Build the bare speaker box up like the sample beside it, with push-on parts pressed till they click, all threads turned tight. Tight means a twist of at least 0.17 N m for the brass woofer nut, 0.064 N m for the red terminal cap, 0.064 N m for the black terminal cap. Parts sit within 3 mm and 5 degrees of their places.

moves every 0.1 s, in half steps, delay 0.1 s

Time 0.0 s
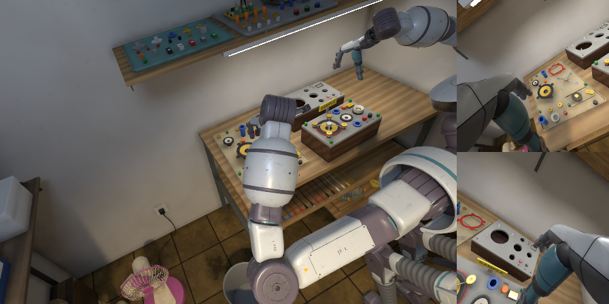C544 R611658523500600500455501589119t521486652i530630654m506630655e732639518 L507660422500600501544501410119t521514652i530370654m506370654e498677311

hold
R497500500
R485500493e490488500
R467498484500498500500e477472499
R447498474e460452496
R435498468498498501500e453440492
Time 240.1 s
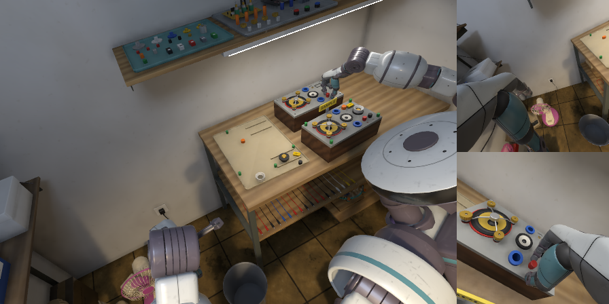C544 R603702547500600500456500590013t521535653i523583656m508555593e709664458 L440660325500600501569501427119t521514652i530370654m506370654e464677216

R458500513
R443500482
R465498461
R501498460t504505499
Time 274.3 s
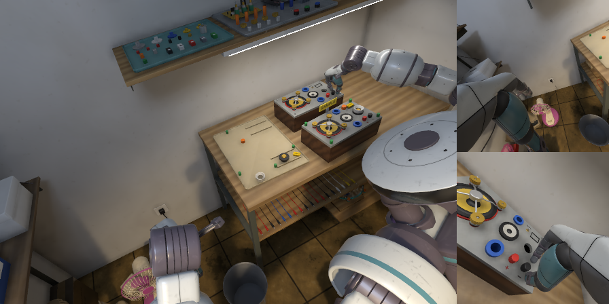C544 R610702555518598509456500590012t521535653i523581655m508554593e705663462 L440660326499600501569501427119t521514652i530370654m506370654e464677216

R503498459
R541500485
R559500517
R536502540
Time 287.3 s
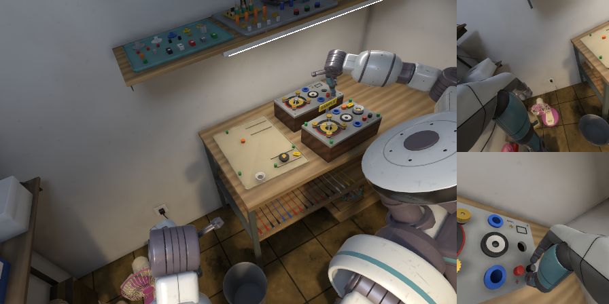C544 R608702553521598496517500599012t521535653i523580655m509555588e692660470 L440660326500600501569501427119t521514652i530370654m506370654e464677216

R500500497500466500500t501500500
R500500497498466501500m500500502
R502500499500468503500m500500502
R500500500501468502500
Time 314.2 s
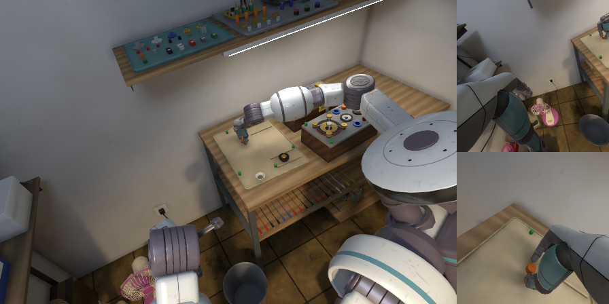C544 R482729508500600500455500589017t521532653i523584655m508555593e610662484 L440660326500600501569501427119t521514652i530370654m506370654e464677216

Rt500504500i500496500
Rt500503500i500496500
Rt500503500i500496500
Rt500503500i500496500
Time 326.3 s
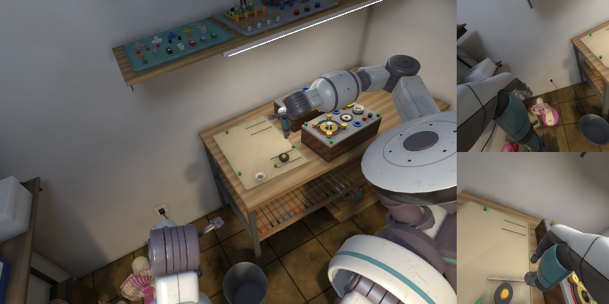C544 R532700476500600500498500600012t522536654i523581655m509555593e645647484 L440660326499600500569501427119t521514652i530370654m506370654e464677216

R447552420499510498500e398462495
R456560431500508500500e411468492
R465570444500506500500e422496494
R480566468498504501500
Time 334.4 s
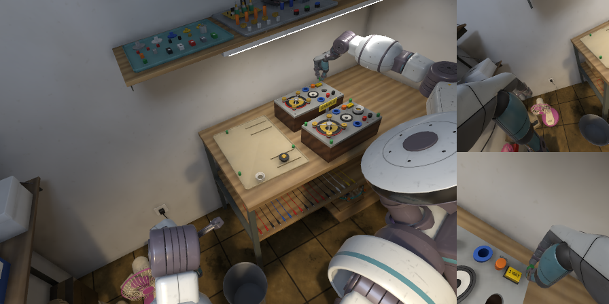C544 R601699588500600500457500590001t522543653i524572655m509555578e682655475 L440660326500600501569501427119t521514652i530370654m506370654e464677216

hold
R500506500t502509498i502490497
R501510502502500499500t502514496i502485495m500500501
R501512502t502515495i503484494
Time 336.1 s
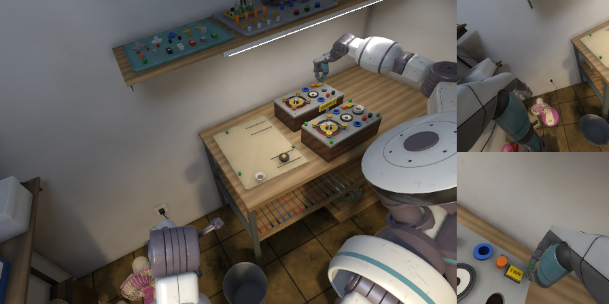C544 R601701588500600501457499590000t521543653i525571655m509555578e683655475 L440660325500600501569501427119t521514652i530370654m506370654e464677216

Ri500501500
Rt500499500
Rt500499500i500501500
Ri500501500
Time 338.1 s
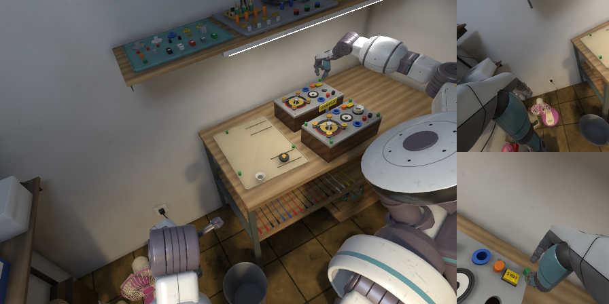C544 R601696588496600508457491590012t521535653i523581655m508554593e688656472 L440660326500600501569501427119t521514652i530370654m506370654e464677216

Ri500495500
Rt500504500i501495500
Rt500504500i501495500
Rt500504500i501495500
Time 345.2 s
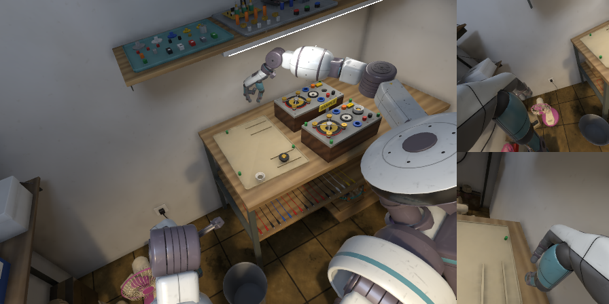C544 R500696547498600500403498524011t521536653i523581655m509554593e623651485 L440661325500600500569501427119t521514652i530370654m506370654e464677216

R402530459502476499500e399518486
R402534459500476497500e393522478
R402538462500476497500e387522470
R406546464500478500500e388526467
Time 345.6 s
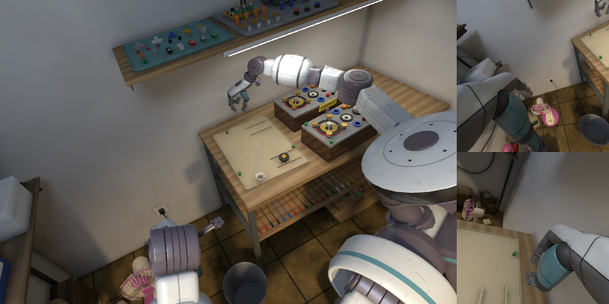C544 R479702538499600500400499505011t521536653i523581655m509554593e601655482 L440660326499600500569501427119t521514652i530370654m506370654e464677216

R418560468500480500500
R435570475502484499500
R462566485
R487552495
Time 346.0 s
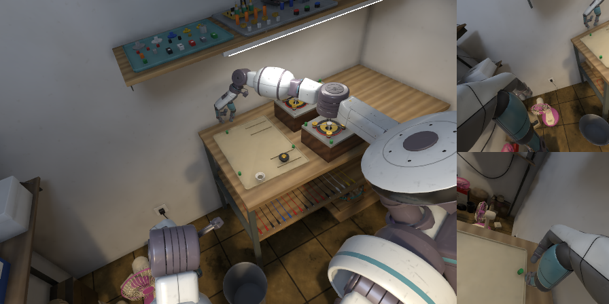C544 R461714531500600499401500490011t521536653i523581655m509554593e579662474 L440660325499600500569501427119t521514652i530370654m506370654e464677216

R501528502500500500500
hold
R500500500
hold
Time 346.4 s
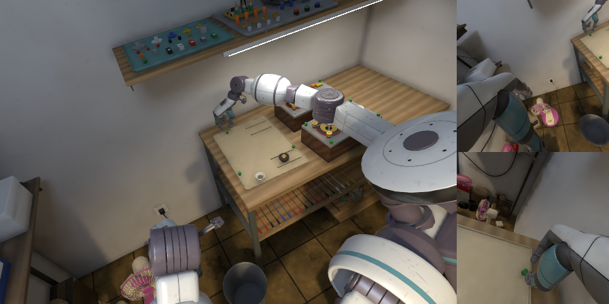C544 R460721531501600499401501489011t521536653i523581655m509554593e576666473 L440660326499600501569501427119t521514652i530370654m506370654e464677216

hold
hold
R500508500501490502500
R502516499501480502500
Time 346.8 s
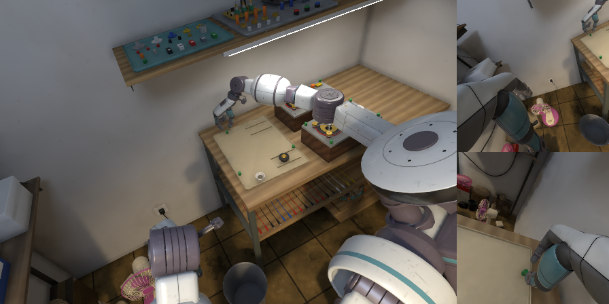C544 R460721531501600499401501489011t521536653i523581655m509554593e576666473 L440660326500600501569501427119t521514652i530370654m506370654e464677216

R499520498500476500500
R497518500500478500500
R499524498500486500500
R502528499
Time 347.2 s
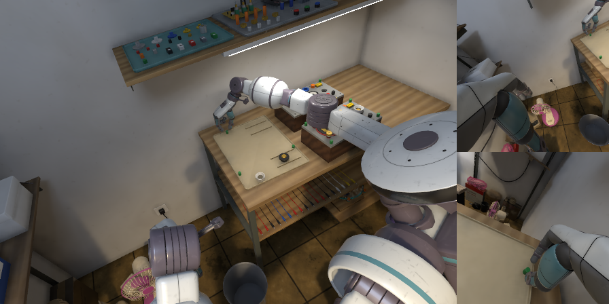C544 R460725530499600500404499474011t521536653i523581655m509554593e568669468 L440660326500600500569501427119t521514652i530370654m506370654e464677216

R503522500
R501514502
hold
hold
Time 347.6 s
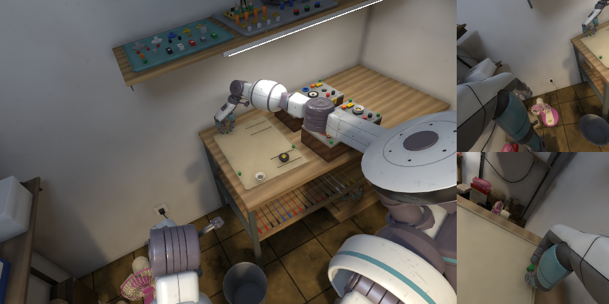C544 R460729531500600500404499472011t521536653i523581655m509554593e566671467 L440660326500600501569501427119t521514652i530370654m506370654e464677216

Rt500502500i500499500
Rt500505500i500496500
hold
Rt500504500i500495500
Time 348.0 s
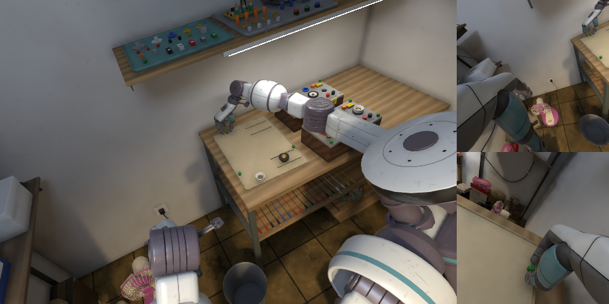C544 R460729530500600500404500472009t521537653i523580655m509554593e565671466 L440660326500600501569501427119t521514652i530370654m506370654e464677216

Rt500504500i500495500
Rt500504500i501495500
Rt500504500i501495500
Rt500501499i500498499
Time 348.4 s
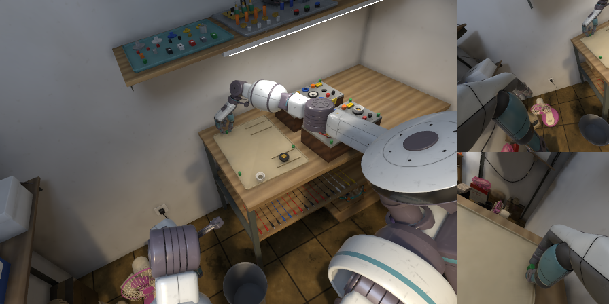C544 R460729530500600500404500472002t521542653i524574655m509554593e565671466 L440660326500600501569501427119t521514652i530370654m506370654e464677216

Rt501504498i501495498m500500498
Rt501507498i501494498m500499496
hold
R499494498m500500496
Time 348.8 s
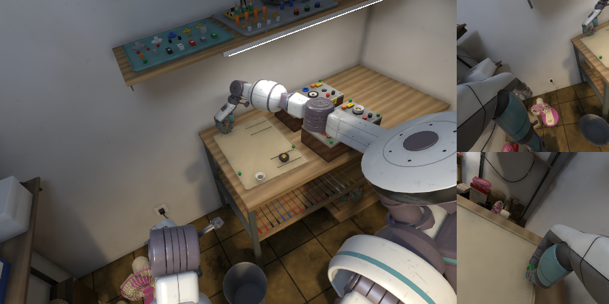C544 R460729530500600500404500472001t521543653i524573655m509554591e566671466 L440660326500600501569501427119t521514652i530370654m506370654e464677216

R499488498i501494498m500500496
R500480500m500500496
R500478500m500500496
R500472500
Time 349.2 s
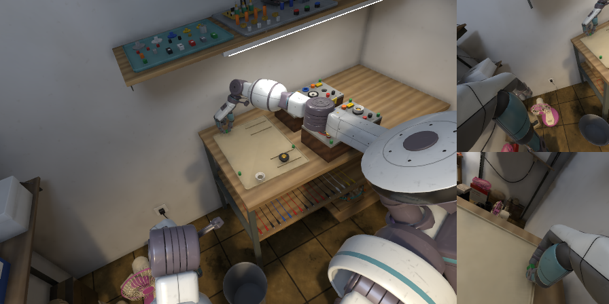C544 R460727530500600500404500472000t521543653i524573655m509554586e566670467 L440660326500600501569501427119t521514652i530370654m506370654e464677216

R500472500m500500496
R500480500
Rm500500496
hold
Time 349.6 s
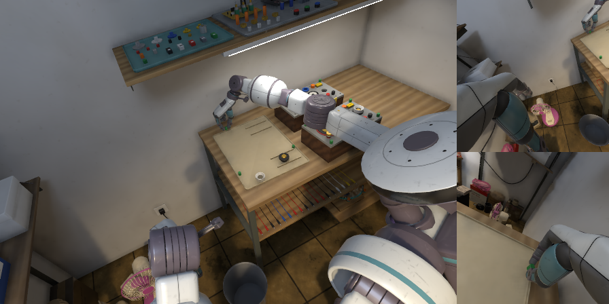C544 R460722530500600500404500472000t521543653i524573655m509554582e566667467 L440660326500600501569501427119t521514652i530370654m506370654e464677216

hold
R511476502500504500500m500502499e531482522
R527454503500510500500
R550442508500520500500
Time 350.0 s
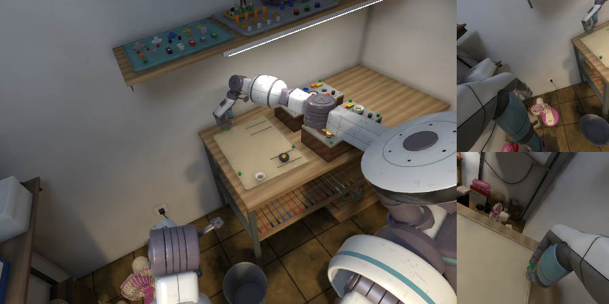C544 R460721530500600500404500472000t521543653i524573655m509555579e568666468 L440661326500600501569501427119t521514652i530370654m506370654e464677216

R566448509500528500500
R577450511498534501500
R583456509498536501500
R587460509498538501500e630460530
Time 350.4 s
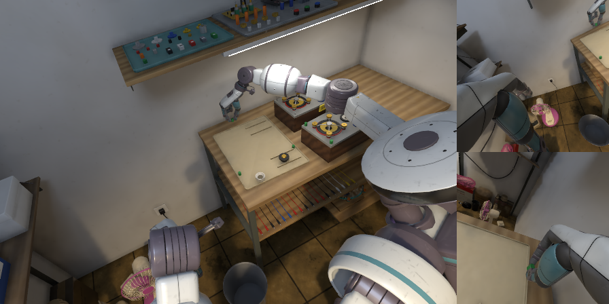C544 R473709532501600500400501491001t521543653i524573655m509556579e594660480 L440660326500600501569501427119t521514652i530370654m506370654e464677216

R587464509498538501500
R589466510498538501500
R587470512498538501500
R585472513500538500500e596466500
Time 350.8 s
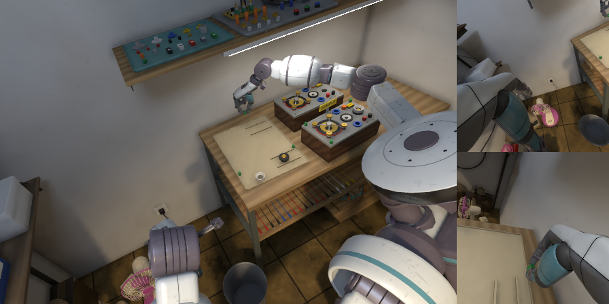C544 R491701534500600500402500519001t521543653i524573655m509556579e620652485 L440660325500600501569501427119t521514652i530370654m506370654e465677216

R584474511499538498500
R586474510499538498500
R587478512499538498500
R587480512500538500500e579482487
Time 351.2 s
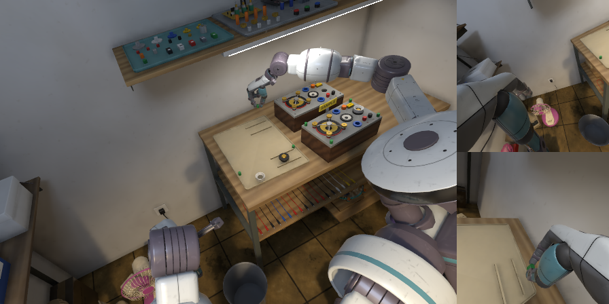C544 R509696537500600500411500546001t521543653i524573655m509556579e639646485 L440660325500600501569501427119t521514652i530370654m506370654e464677216

R586480510500538500500
R586480510499538498500
R584480511499538498500
R585484513499540498500e560496484
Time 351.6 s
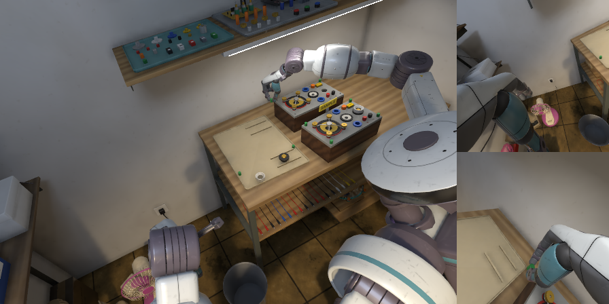C544 R528691539500600500428500569001t521543653i524573655m509556579e656644482 L440660326500600501569501427119t521514652i530370654m506370654e464677216

R587484512499540498500e559496482
R587486512499538498500e554500483
R584486511499538498500t502506498
R584486511500538497500e545520487
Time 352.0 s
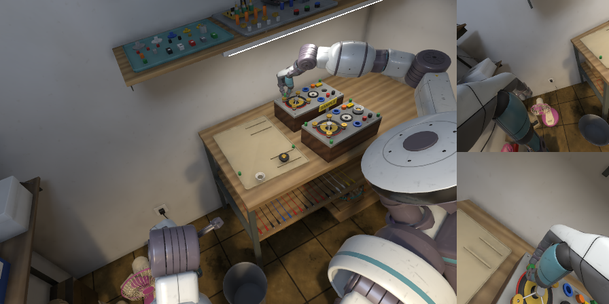C544 R546688542499600500450500587001t521543653i524573655m509556579e669644479 L440660326500600501569501427119t521514652i530370654m506370654e464677216

R586488510500538497500e541520488
R587492512499538498500e541512485
R587490512499538498500
R587494512499538498500
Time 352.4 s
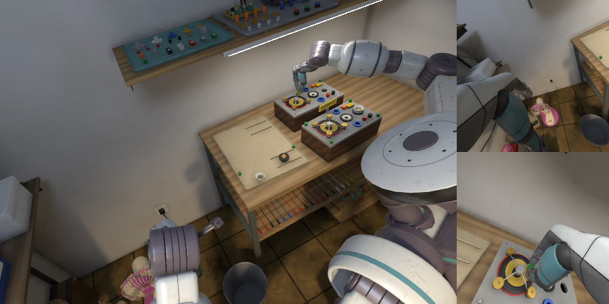C544 R565685544499600500476500597001t522543653i524573655m509556579e679647475 L440660326500600501569501427119t521514652i530370654m506370654e464677216

R584496511499538498500e529520489
R585498513498538497500e529524489
R587500512498538497500e528516487
R587502512500540497500
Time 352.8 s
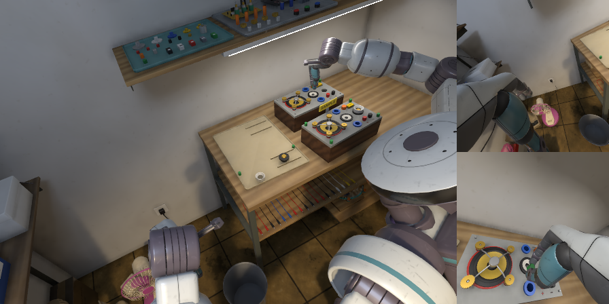C544 R583684546499600500504500600001t522543653i524573655m509556579e687651472 L440660326500600501569501427119t521514652i530370654m506370654e464677216

R587506512500540497500
R584510511499538498500
R585516513498538497500
R584530511498536497500
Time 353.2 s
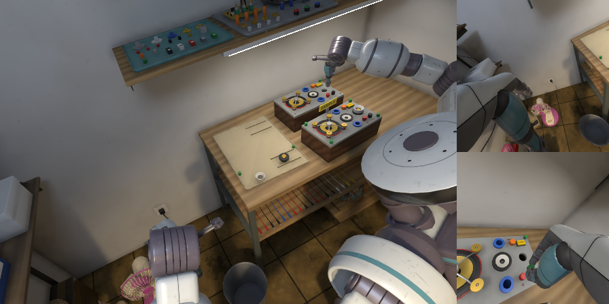C544 R601685549499600500533500594001t522543653i524573655m509556579e693654469 L440660325500600501569501427119t521514652i530370654m506370654e464677216

R579546510499536498500
R560554509499526498500
R531552505499514498500
R508538501
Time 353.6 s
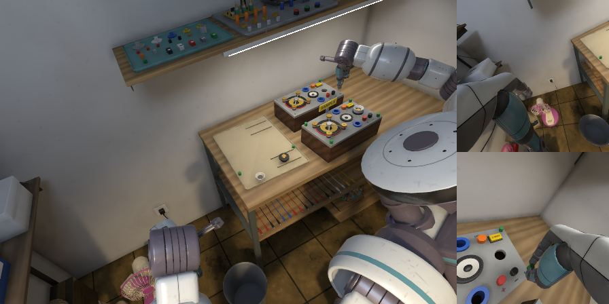C544 R618694551499600500555500584001t522543653i524573655m509556579e699658466 L440660326500600501569501427119t521514652i530370654m506370654e464677216

hold
hold
hold
R500500500
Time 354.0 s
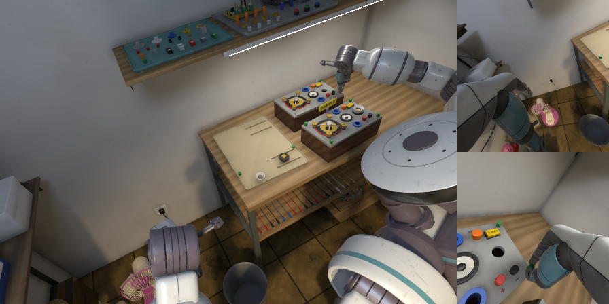C544 R619698551500600500556500583001t522543653i524573655m509556579e699659465 L440660326500600501569501427119t521514652i530370654m506370654e464677216

R498506501t502510497i501490497
R498510501499500498500t502514496i502487496
R501510502i502486496
R501508502499500498500
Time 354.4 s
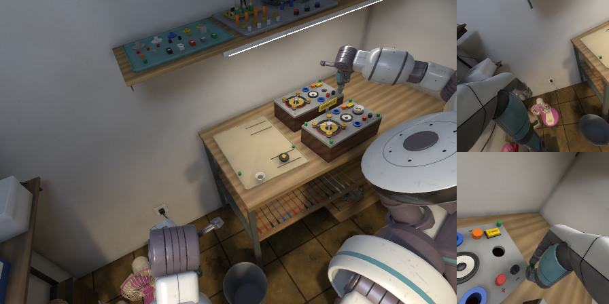C544 R619699551500600499556500583000t522544653i524573655m509556579e699659466 L440660326500600501569501427119t521514652i530370654m506370654e464677216

R500508500i502486495
R499508498
R498508501e500496497
R498508501e499496498
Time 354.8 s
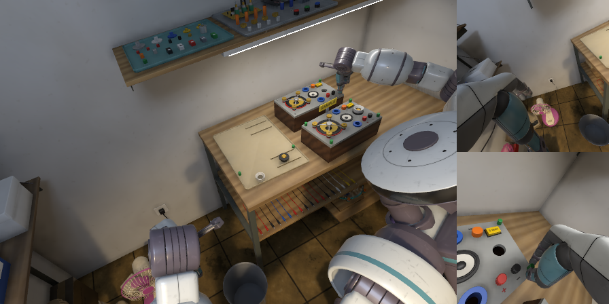C544 R619701551501600499556500583000t522544653i524572655m509556579e699659466 L440660326500600501569501427119t521514652i530370654m506370654e464677216

R502508499e503500498
R505510497e507504495
R502508499e503500498
hold
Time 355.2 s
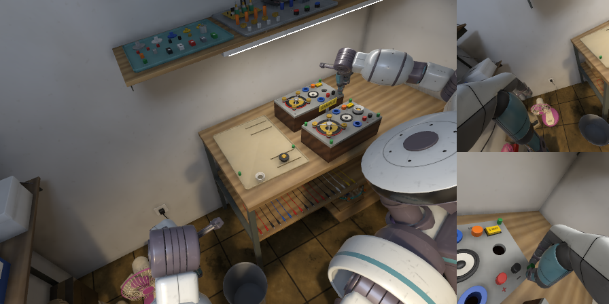C544 R619701551501600499556500583000t522544653i524572654m509556579e699659465 L440660325500600501569501427119t521514652i530370654m506370654e464677216

R497506502
hold
hold
R501506502
